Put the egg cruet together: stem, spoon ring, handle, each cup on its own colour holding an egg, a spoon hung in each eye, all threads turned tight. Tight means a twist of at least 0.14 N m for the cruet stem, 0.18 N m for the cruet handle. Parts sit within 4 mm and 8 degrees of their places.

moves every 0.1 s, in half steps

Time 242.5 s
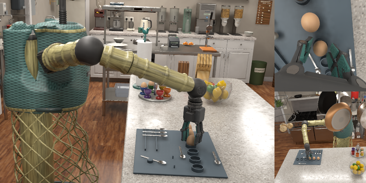C516 R568656602500600500579500439042e457559580

hold
R500498500500500500496
hold
R499498503
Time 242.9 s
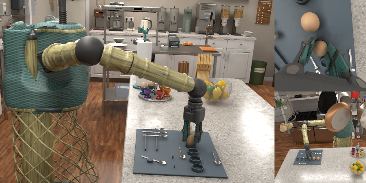C516 R568656602500600500579501439041e457559580

hold
hold
R501480502
R499458504
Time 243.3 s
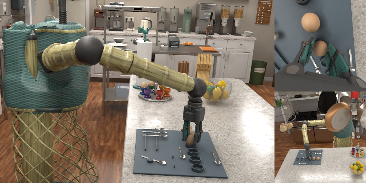C516 R568654602500600500579501439041e457559580

R495432516e487476500
R491418535e485472501
R484430565e489466506
R479460592e499470511
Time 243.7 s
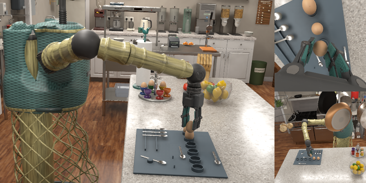C516 R566639610500600500579500439040e454552580

R477482605e509476514
R474490608500498500500e514478516
R472496609e517480518
R473496606e522480522
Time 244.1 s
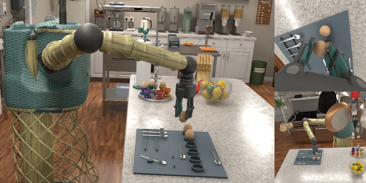C516 R561637633500600499580499439040e456547584

R474494608e526478525
R474496608501498502500e528480526
R474496608e531480529
R473496606
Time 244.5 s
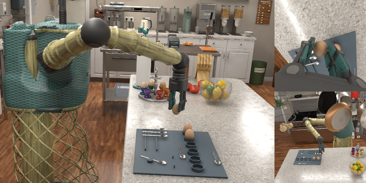C516 R555636656500600499580499440040e462542590

R474496608
R474496608503498501500e537478540
R472496609e540482541
R473496606e542480547
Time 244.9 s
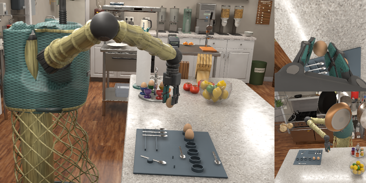C516 R549635680499600499581500441040e471537599

R475496606e542478553
R473496606500498500500e542480555
R474496608e544480559
R472496609e544478565
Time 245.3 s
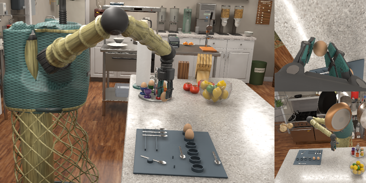C516 R544634703500600499581500442040e480532612

R473496606e542480568
R475494606502498499500e541482570
R475496606e540484575
R474496608e540486579
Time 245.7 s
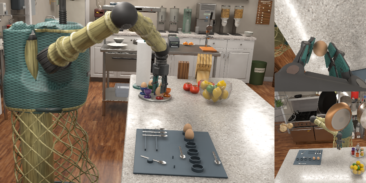C516 R538634726500600499582500442040e489527628

R474496608e539486582
R474496608e535488585
R473496606500498500500e533490584
R473496606
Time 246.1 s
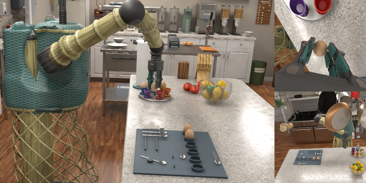C516 R532633749500600499582500443040e497524647

R475496606503498501500
R475496606e523496587
R476498597e522502581
R479504586e517504574
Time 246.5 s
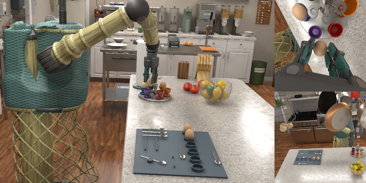C516 R527633772499600500583500444040e503523667

R487516555e513508550
R492524526e512512528
R498518505e507508508
Re503504501
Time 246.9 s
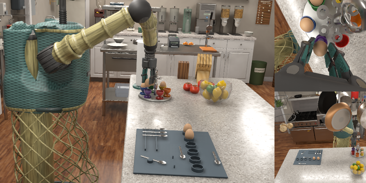C516 R525637780499600500582501443040e505524675

R500500500499498498500
hold
R500498500500500500500
R499502498
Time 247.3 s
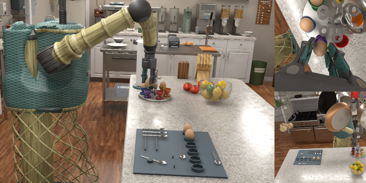C516 R525637780500600500583500444040e505524675

R499518498
R500536500
R501544502e514524510
R500542500e515524507
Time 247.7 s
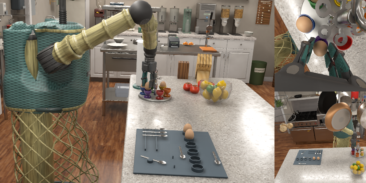C516 R525643780500600500583500444040e507527676

R499528498
R500514500
hold
hold
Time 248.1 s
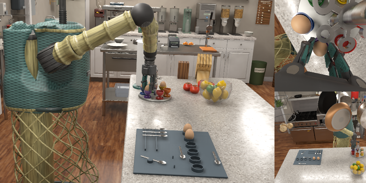C516 R525647780500600500583500444040e508529677

R500500500
hold
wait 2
R499500498
hold
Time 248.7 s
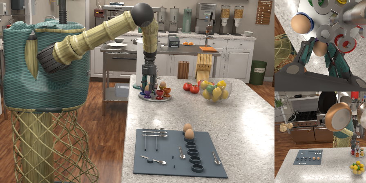C516 R525647779500600500583500444040e508529677

hold
hold
R498502501500500500510
hold
hold
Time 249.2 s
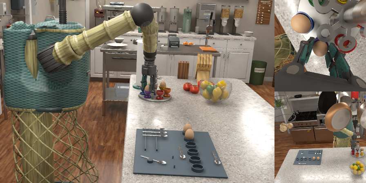C516 R525647779500600500583500444051e508529677

hold
hold
hold
R500480500
R502458495
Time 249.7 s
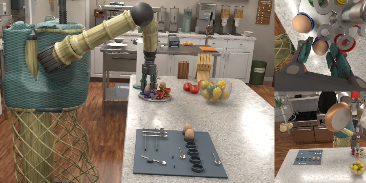C516 R525645779500600500583500444051e508528677

R507432477e478474461
R512422454500498500500e472472436
R521440425e472480419
R528470402499498503500e475494407
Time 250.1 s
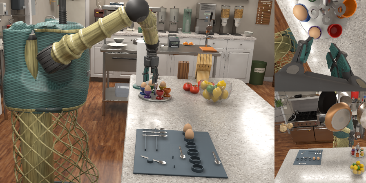C516 R528631767500600500583500445051e502523664

R531492394499496503500e476506405
R531502392500496500500e473512403
R530504390500496500500e471514404
R528504391498496501500e470516411
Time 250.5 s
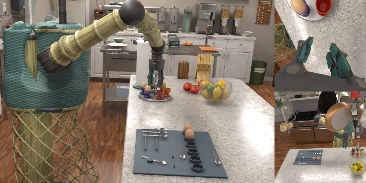C516 R535631743500600501585501448051e496525643

R528504391498496501500e466516414
R529506393498496501500e463518417
R531504392499496498500e462520420
R531504392499496498504e459520423
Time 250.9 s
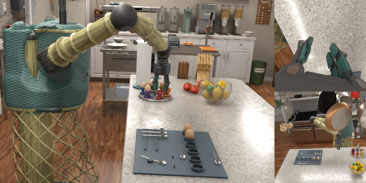C516 R541632722500600501587501450051e488529624

R529504393e459520430
R529504393498496501500e458522434
R529504395e460522438
R531504392497496499500e458524440
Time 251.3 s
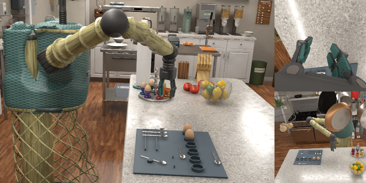C516 R548633696500600501588501453055e479534609

R530504390497496499500e460524444
R529504395500496500500e458524447
R531504394500496500500e463526454
R529504393498496501500e464524457
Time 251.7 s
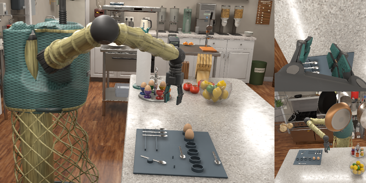C516 R554634672499600501590501455055e470540597

R531504392e466522461
R531504392497496499500e467522465
R529504393e470524468
R529504393500496500504e473524471
